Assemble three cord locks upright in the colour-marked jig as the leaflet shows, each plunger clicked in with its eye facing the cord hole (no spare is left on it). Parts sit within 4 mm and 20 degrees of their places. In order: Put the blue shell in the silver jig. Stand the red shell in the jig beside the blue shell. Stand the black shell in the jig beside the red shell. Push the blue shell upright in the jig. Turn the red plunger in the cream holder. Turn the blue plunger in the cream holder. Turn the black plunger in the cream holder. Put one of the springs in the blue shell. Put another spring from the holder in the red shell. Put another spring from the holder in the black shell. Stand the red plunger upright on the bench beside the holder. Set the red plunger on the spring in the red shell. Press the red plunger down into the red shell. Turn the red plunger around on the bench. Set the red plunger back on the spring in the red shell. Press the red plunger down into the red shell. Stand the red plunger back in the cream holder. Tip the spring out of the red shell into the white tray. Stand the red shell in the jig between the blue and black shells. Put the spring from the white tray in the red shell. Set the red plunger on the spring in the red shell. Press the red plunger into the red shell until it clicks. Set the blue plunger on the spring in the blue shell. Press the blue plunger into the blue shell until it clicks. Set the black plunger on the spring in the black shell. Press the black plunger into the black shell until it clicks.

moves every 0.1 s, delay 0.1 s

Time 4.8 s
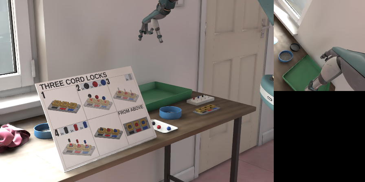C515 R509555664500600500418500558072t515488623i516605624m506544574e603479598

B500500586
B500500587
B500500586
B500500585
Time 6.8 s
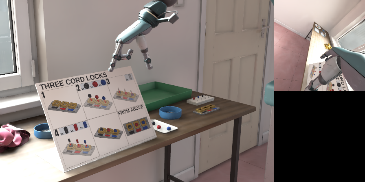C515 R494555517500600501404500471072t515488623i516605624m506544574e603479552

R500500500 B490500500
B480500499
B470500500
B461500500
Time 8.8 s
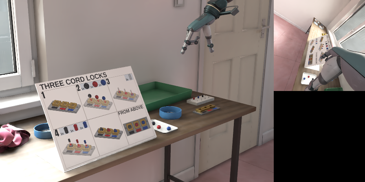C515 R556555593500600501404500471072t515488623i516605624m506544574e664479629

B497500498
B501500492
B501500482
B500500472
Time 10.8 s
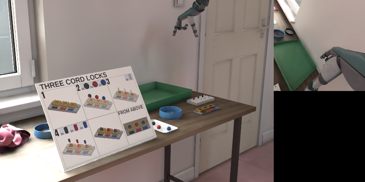C515 R562555725500600501412500547072t515488623i516605624m506544574e664479673

B500500436
B500500443
R500500500 B500500451
B500500459
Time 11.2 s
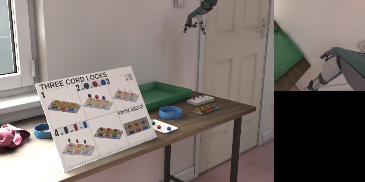C515 R580555755501600501424500565072t515488623i516605624m506544574e669479684

R500500499 B500500467
B500500476
B500500486
R499500500
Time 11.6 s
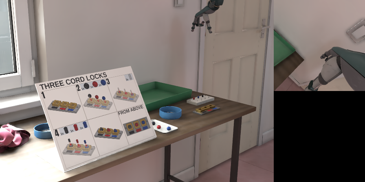C515 R590555767501600501430500571072t515488623i516605624m506544574e672479687

hold
hold
hold
R500500498t500501501i500498501
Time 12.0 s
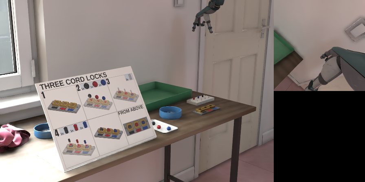C515 R590555767501600501430500571072t515488623i516605624m506544574e672479687

R496500490500498500500t500512501i500483501
R492500479500496500500i500484501
R486501464500493500500t500512501i500487500
R481502450499491500500t500508500i499489500
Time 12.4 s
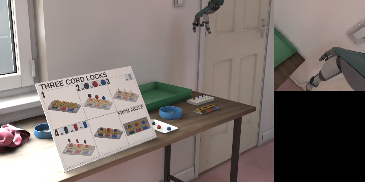C515 R586555759501600501426500567051t515500626i516589625m506544574e672477684

R477502442499489500500t500506498i500487500
R476502439499488500500t500509499i500487500
R475502437499487499500t500510500i500488500
R475502437499487499500t500512500i500488500
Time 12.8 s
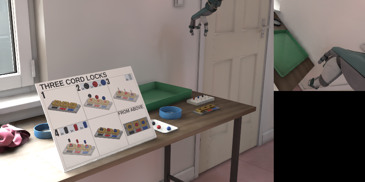C515 R579556737501600501417500556038t515507624i515576625m506544574e673475677

R475501437499487500500t500512500i500493500
R475501436499487500500t500510500i500495500
R474501436499487500500t500510500i500497500
R474504436499487500500t500503500i500499500
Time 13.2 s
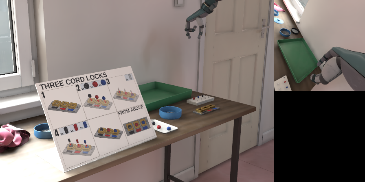C515 R569556711502600500408501539020t515520624i515568625m506544574e672474670

R475511437499487500500t500505499i500491498m500500499
R477519439499488499500t500504500i500499500m500499500
R478529442499489499500m500500501
R479536446499490500500t499500500i500501500m500500501
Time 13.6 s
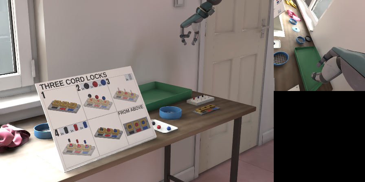C515 R558564683503600500402503520012t515526624i516564625m506543574e665476665

R481542450500490500500t500509498i501491498m500500498
R483547454500491500500t500501500i500501500m500500499
R484550457499492500500m499500500
R485551459499493500500i499506501m500500501
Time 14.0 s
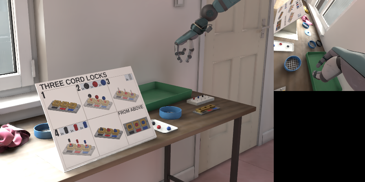C515 R552581666503600501400503507007t515530624i516561625m506543573e656481662

R485552460500493500500
R485551462500493500500
R486548464500494500500
R488542468499495500500
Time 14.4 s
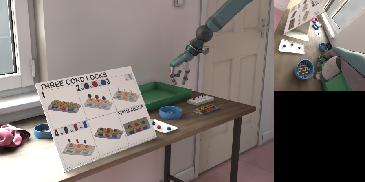C515 R545605649504600501400505496011t515528624i515565625m506543574e639494655

R491535473500496500500
R493528479500497501500
R495519485500498501500
R496512490500498500500
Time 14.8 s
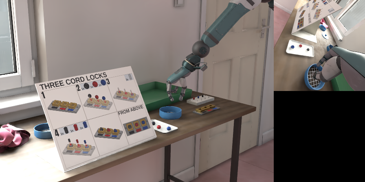C515 R542617639504600501401504491011t515528624i515565625m506543574e632503651

R498506495500499500500
hold
hold
hold
hold
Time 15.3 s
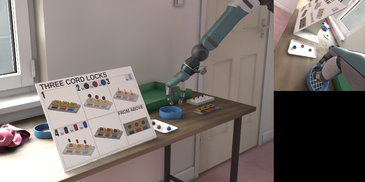C515 R541618638504600501401504490011t515528624i515565625m506543574e631504651

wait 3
R498493496499501501500t500504500i500498500
R497488490498502501500t501510498i501492498m500500498
R493490474495503502500t500505499i500497499m499500500
R488497459491506503500t500499500i500501500m500500501
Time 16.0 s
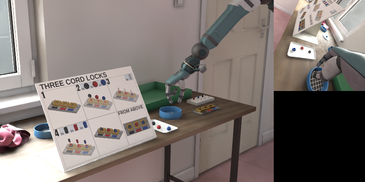C515 R540615635503600498400503492004t516533624i516561624m506543573e632503649

R486508451488508503500
R486516451487509503500
R490525459487509503500
R492531469489508503500
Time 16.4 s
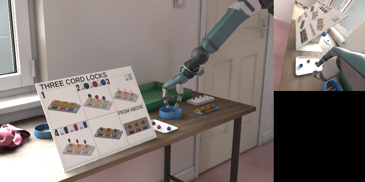C515 R534619615498598481400499503008t515531624i516563625m506543575e628511641

R495531478491506502500
R497526486494505501500
R498519492
R499513497499501501500
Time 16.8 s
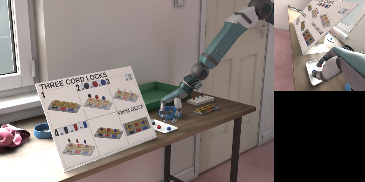C515 R532631606494595470401498512008t515531624i516563625m506543575e624521637

hold
R501502500500500500500
hold
hold
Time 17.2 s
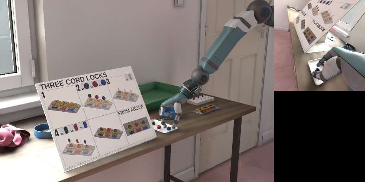C515 R532634605494595470401497512008t515531624i516563625m506543575e624522637

R500502501t500504500i500497500
R499503501
hold
R500501500t500499500i500501500
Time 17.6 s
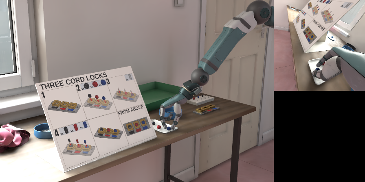C515 R532634606494595470401497512003t516534624i516561625m506543575e623523637

Rt499500500i500501500m500500499
Ri499500500m500500498
Ri500499500
R500501501498502500500m500500498
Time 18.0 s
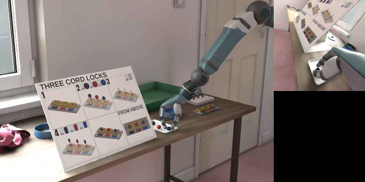C515 R532635605494595470401497512003t515534624i515561625m506544574e623523637

R501502504491510502500
R502503508483518504500
R503503510479520507500
R503503510480518508500
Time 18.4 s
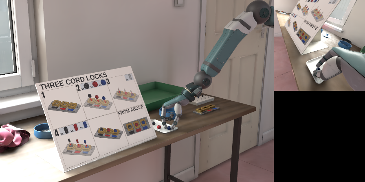C515 R532635607484588456404497529003t515534624i516561625m506544572e623523638

R503502506487511505500
R501501503
hold
hold
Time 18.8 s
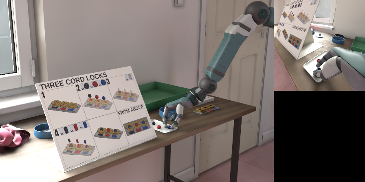C515 R533635609472579446409497542003t515534624i516561625m506544572e623524639

Rt500494500i499505500m500500502
hold
R500499500
hold
hold
